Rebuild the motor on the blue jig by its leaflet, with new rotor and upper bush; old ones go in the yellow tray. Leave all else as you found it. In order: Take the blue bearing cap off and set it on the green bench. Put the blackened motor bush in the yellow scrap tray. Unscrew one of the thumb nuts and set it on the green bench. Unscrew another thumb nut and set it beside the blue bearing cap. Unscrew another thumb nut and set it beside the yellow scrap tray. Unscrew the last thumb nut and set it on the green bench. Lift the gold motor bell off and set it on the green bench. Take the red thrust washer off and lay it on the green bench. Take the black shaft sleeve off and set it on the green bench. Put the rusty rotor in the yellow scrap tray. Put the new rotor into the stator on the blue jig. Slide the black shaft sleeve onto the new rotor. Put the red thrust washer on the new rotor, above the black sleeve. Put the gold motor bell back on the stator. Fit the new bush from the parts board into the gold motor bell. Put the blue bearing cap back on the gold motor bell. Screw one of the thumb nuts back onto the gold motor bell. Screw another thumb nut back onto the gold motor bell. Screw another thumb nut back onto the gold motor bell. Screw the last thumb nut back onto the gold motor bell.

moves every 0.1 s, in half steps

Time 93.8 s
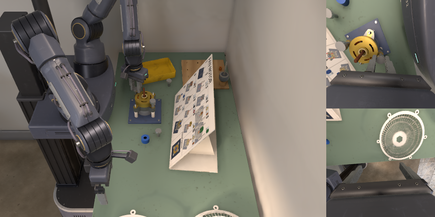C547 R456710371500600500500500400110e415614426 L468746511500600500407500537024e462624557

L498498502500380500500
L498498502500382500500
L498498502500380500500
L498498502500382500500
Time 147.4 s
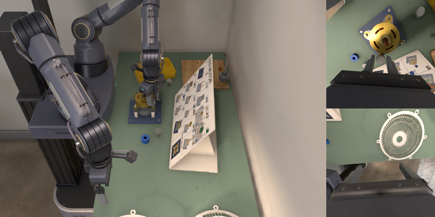C547 R456710371500600500500500400110e415614426 L487745492500600500570500571033e485647560

L496500501500582500500
L498500502500546500500
L500498502500520500500
hold
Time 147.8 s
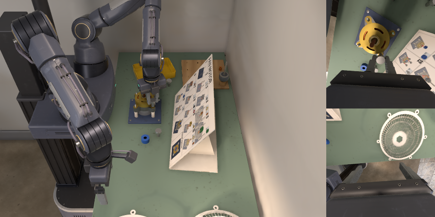C547 R456710371500600500500500400110e415614426 L487745492500600500593500537024e486650561

hold
hold
hold
L498498502500464500500
L498498502500428500500
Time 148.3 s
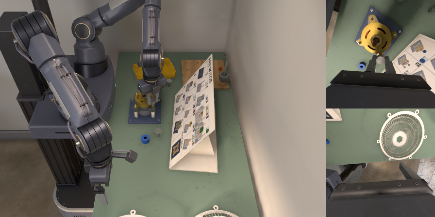C547 R456710371500600500500500400110e415614426 L487745492500600500585500552024e486649561

L498498502500404500500
L498498502500388500500e484476487
L498498502500382500500
L498498502498378500500
